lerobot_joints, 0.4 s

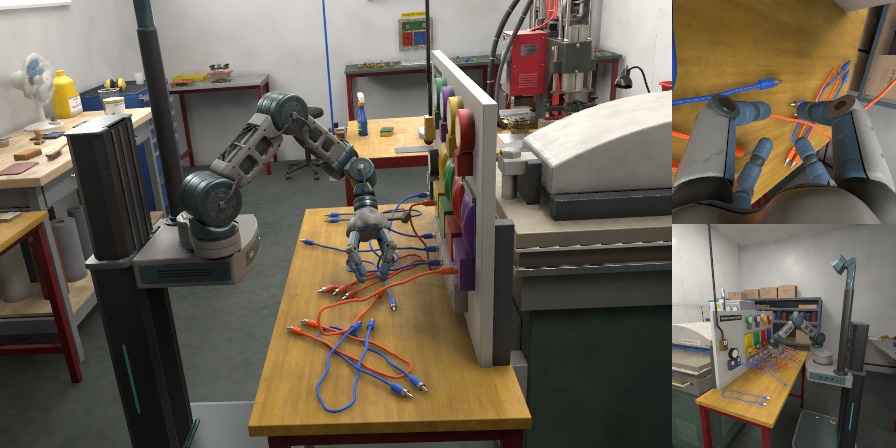R joints 65 -104 45 99 58 48 128, 488 -135 881, 6 -69 -72, -66 -57 49, 50, tips 0 -35 157, 34 0 158, 0 34 158, -35 0 157. Torso joints 580. Base. Camera 522 -1462 1522, -8 93 -36, 100 6 -7
{"j1.pos": 64.8, "j2.pos": -103.9, "j3.pos": 45.2, "j4.pos": 98.7, "j5.pos": 58.3, "j6.pos": 47.6, "j7.pos": 128.1, "grip.pos": 31, "thumb_x.pos": 0.0, "thumb_y.pos": -34.8, "thumb_z.pos": 157.3, "index_x.pos": 34.3, "index_y.pos": 0.0, "index_z.pos": 157.5, "middle_x.pos": 0.0, "middle_y.pos": 34.1, "middle_z.pos": 157.8, "ring_x.pos": -34.5, "ring_y.pos": 0.0, "ring_z.pos": 157.1, "t1.pos": 580.3, "forward.pos": 0.0, "left.pos": 0.0, "turn_left.pos": 0.0}

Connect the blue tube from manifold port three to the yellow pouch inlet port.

{"j1.pos": 65.4, "j2.pos": -103.4, "j3.pos": 44.8, "j4.pos": 98.9, "j5.pos": 57.4, "j6.pos": 45.5, "j7.pos": 126.6, "grip.pos": 20, "thumb_x.pos": 0.0, "thumb_y.pos": -23.8, "thumb_z.pos": 153.3, "index_x.pos": 17.3, "index_y.pos": 0.0, "index_z.pos": 151.5, "middle_x.pos": 0.0, "middle_y.pos": 17.1, "middle_z.pos": 150.8, "ring_x.pos": -18.5, "ring_y.pos": 0.0, "ring_z.pos": 151.1, "t1.pos": 580.3, "forward.pos": 0.1, "left.pos": 0.0, "turn_left.pos": 0.0}
